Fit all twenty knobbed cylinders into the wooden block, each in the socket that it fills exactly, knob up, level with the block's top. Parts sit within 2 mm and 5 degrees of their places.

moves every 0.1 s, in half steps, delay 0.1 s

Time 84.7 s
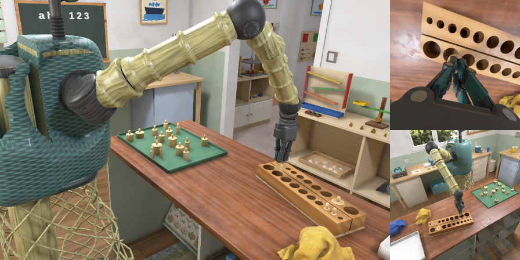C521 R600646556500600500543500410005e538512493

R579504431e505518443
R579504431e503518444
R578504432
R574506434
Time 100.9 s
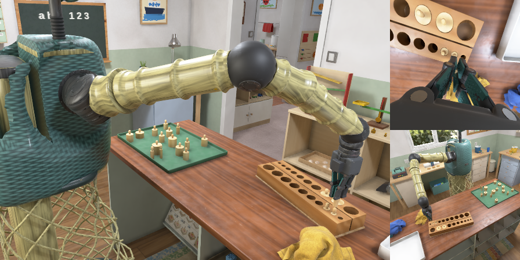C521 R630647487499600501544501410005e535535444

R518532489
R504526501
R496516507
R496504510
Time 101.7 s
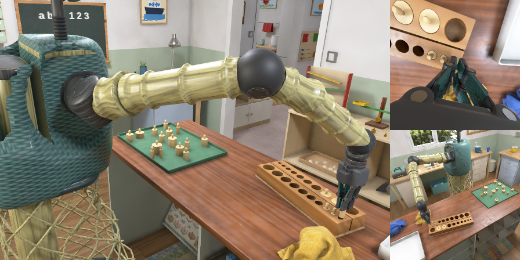C521 R632653485500600500543500410005e537535446

hold
R496498507
R496498507
hold
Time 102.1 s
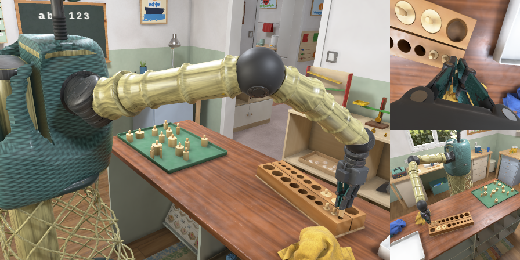C521 R632652486500600500543500410005e536534446

hold
hold
hold
hold
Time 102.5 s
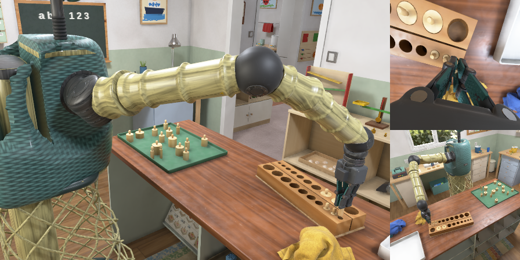C521 R632652486500600500543500410005e536535446

hold
hold
R503504500
R504506498
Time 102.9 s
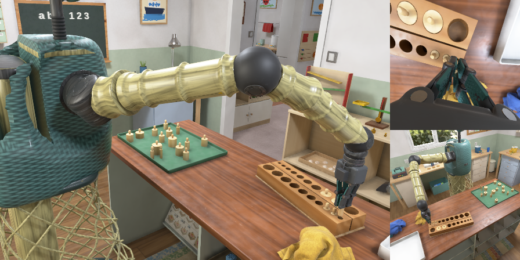C521 R632652486500600500543500410005e537536446

R505508497
R505508497
hold
hold
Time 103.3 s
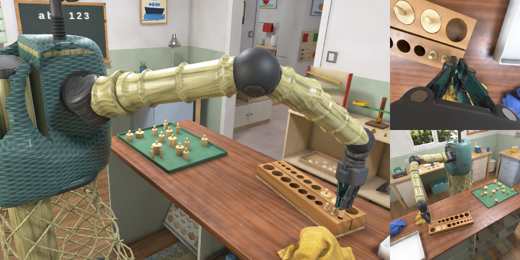C521 R632653485500600500543500410005e537537446

hold
hold
R502506501
R502510501
R500510503
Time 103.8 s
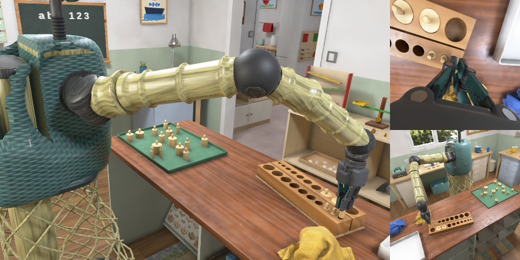C521 R632654485500600500543500410005e537537446

R500508503
R500508503
R500510503
R500514503
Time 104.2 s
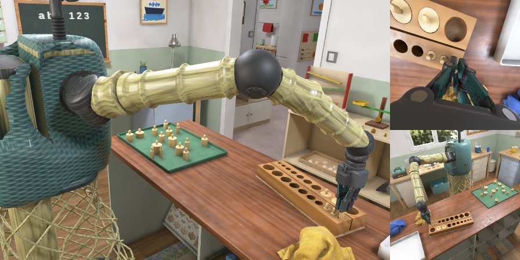C521 R632655485500600500543500410005e537537446

R502516501
R503516500
R503512500
R503512500
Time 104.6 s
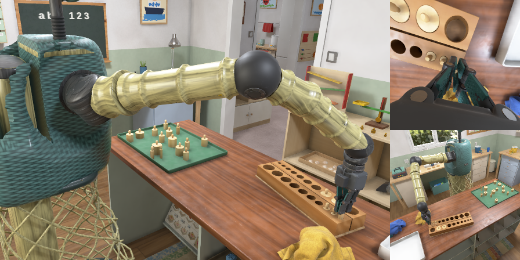C521 R632657485500600500543500410005e538539447

R502514501
R502514501
R502514501
R502512501
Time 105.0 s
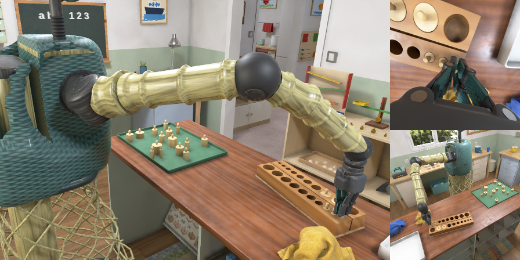C521 R632659485500600500543500410005e539540448

R502512501
R503512503
R503514503
R502514501
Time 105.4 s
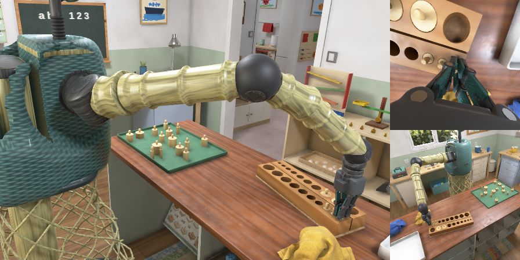C521 R632662485500600500543500410005e539541449

R502512501
R502510501
hold
R502510501500500503500
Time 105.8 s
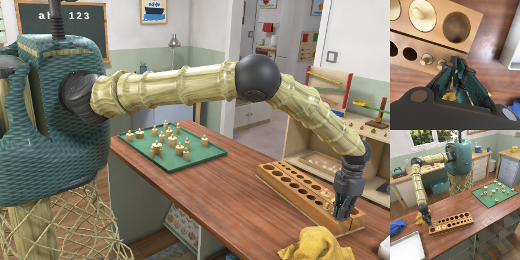C521 R632662485500600500543499410005e540542449

hold
hold
R504506501500500500500
hold
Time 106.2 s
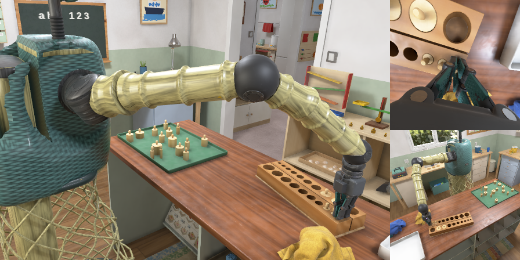C521 R632662485500600500543500410005e540542449

hold
hold
R502506501500500500510
hold
hold
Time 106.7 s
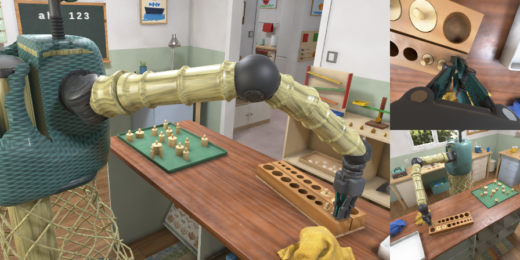C521 R632663485500600500543500410010e540542449

hold
R503500503
hold
hold
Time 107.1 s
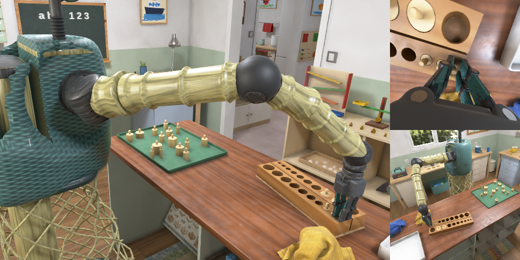C521 R633663485499600500543500410016e540542449

hold
R498498506
hold
hold
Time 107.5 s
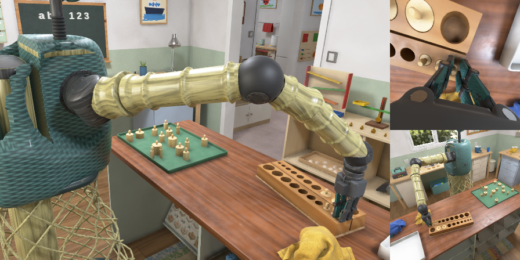C521 R633663485500600500543500410016e540541449

R498498509
R496496510
R494494510
hold
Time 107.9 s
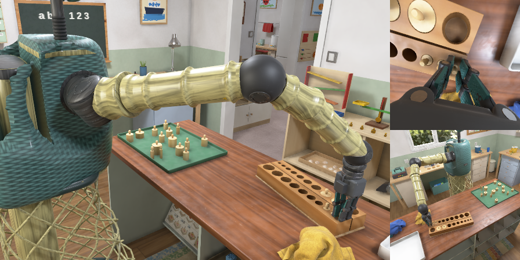C521 R632663486500600500543500410016e539539449

R498498506
hold
hold
R499490502
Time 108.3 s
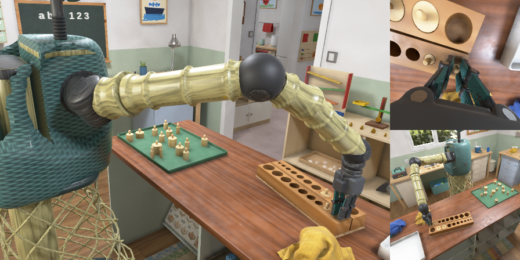C521 R632662486500600500543500410016e539539449

R500472500
R500450503
R495436509
R483448522e476482463
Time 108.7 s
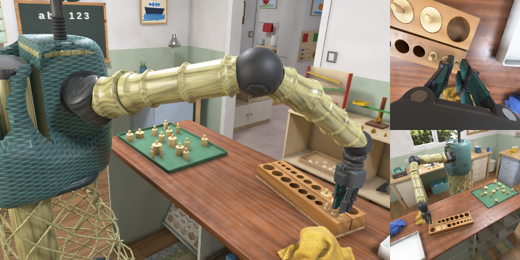C521 R631651487500600500543500410016e536533447

R467468538
R450488557
R436498574e483476486
R429502581e486480488
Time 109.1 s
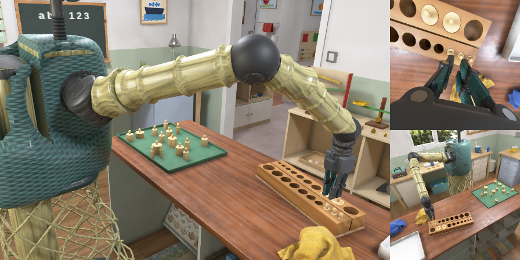C521 R620647498500600500543500410016e534526447

R426500582e487476494
R426502582e487474499
R428502583e490476502
R429502581e490476505
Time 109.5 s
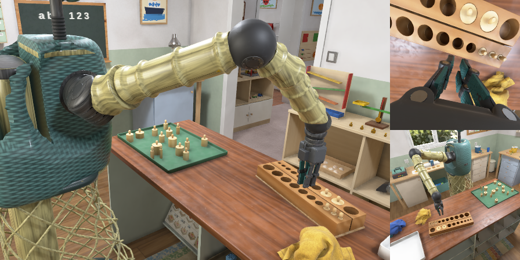C521 R603647516500600500543500410016e533519453

R429504578e491472511
R431504575e491472516
R433504574e492468525
R434508572e491464532
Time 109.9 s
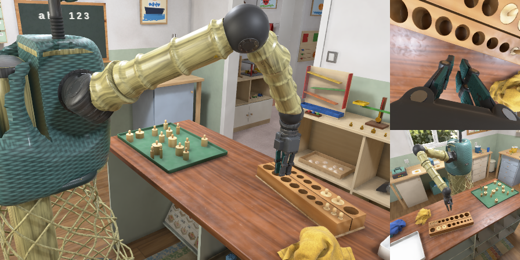C521 R586646535500600499543499410016e534513463

R431508575e491464540
R426502582e490462545
R423498585e489462552
R425500583e488462556
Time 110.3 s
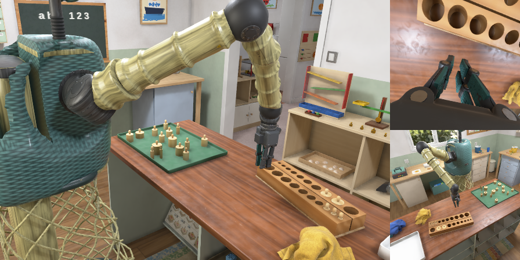C521 R570647552500600500543500410016e534507477

R427502580e487464560
R430504580e486466565
R430504580e485468566
R427502580e480468568
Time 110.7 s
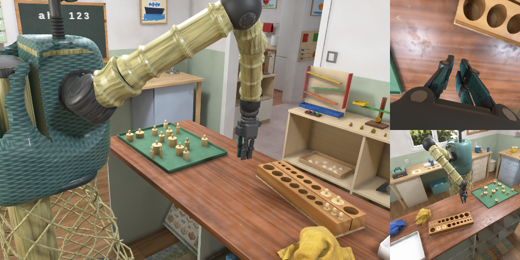C521 R556647567500600500543500410016e533502490

R426502582e478468571
R428502583e474470575
R429504581500500500500e473472577
R426504582e470474577
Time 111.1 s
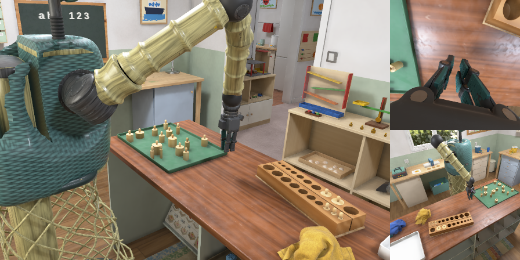C521 R537647587500600500543500410016e528498514

R426502582e467476577
R429502581e464478575
R429502581e461480575
R429504581e458482575
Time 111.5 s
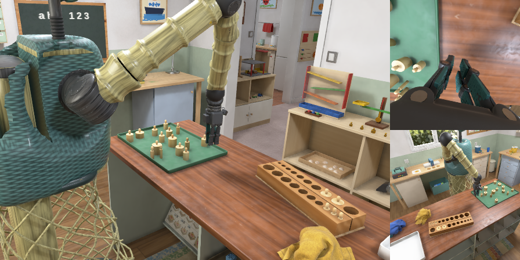C521 R520647605500600500543500410016e522496533

R428504583e455482575
R428504583e454484574
R427502580e452486570
R427504580e451490569
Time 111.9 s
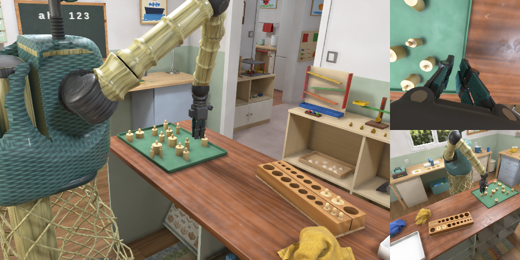C521 R504647623500600500543500410016e514496551

R429504581e449492567
R428504583e448494566
R428502583e446496565
R429502581e446498562
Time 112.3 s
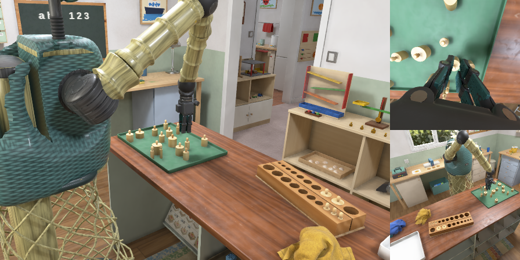C521 R487647641500600500543500410016e505498567

R427504580e445500560
R428504583e443502559
R428504583e443504556
R432504578e444506552
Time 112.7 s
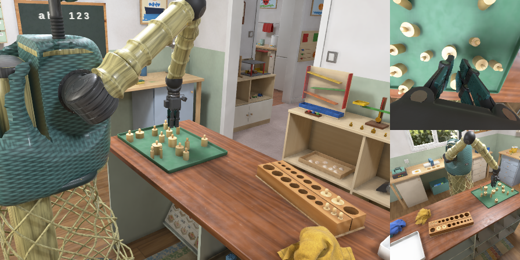C521 R471647659499600500543500410016e495503582

R437506572e445506548
R447510560e452506540
R461520545e460508534
R478538528e471512527
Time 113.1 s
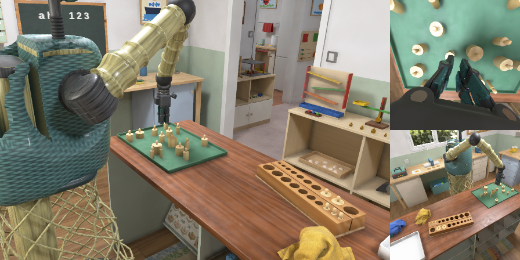C521 R458649672499600500543500410016e486508592

R490552515e479516524
R499546507e486510517
R500534503e486502509
R502518501501500498500e487490502
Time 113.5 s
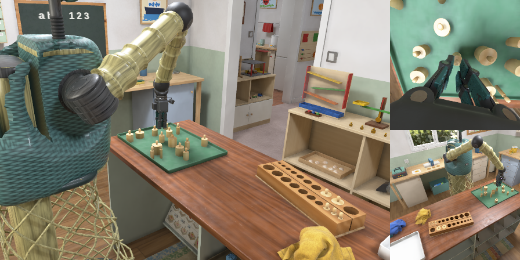C521 R457658674499600500543500410016e485514597

Re489484498
hold
hold
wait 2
R504506498
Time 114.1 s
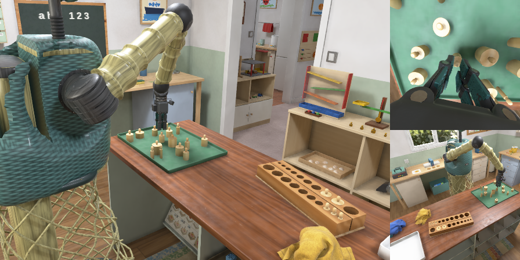C521 R457658674500600501543501410016e485514597

R507508498
R506506500
hold
hold
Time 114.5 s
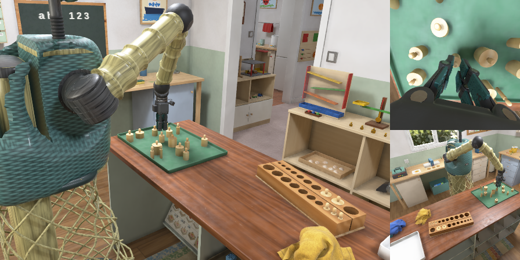C521 R457659673500600500543501410016e485515597

R502510501500500500508
R503518500
R503528500
R503532500e502510504
R502528501e511512499
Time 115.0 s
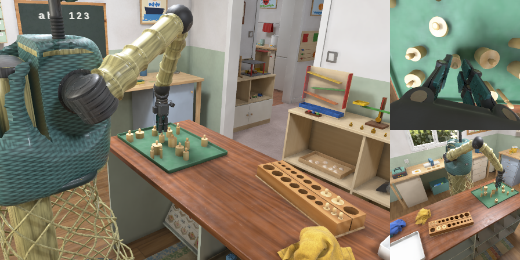C521 R458662673500600501543501410024e485516598

R503520503e507504498
R502512501
hold
hold
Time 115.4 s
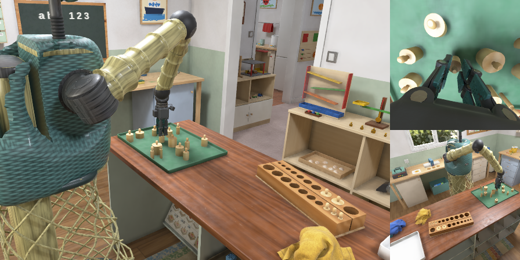C521 R458666673500600500543500410024e489521598

hold
R503504503500500500476
hold
hold
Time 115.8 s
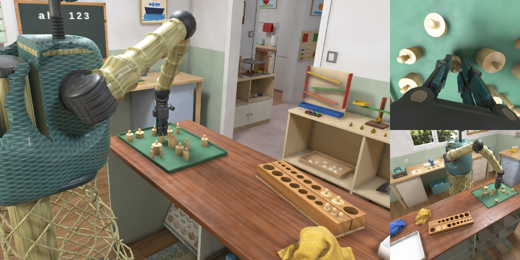C521 R458666673500600501543501410010e488521599

hold
R502500501
R502486501
R503468500
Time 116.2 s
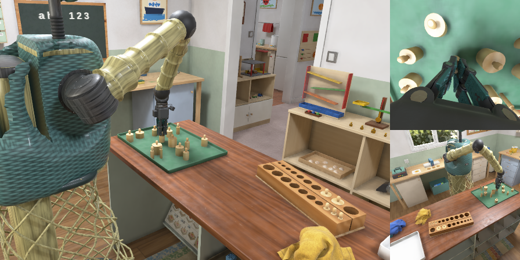C521 R458666673500600500543500410006e488520598

R510440495e503444466
R519422485
R536426468
R551444451
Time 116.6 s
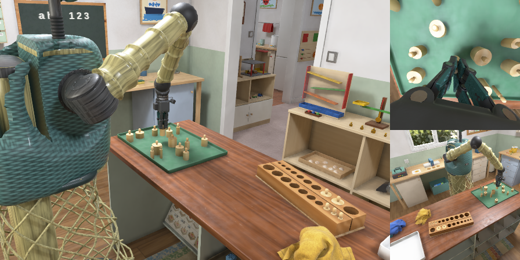C521 R460651670500600501543501410005e492509589

R568470437e540450426
R577490430e548464427
R581502425499500502500e543468429
R581502425e538468429
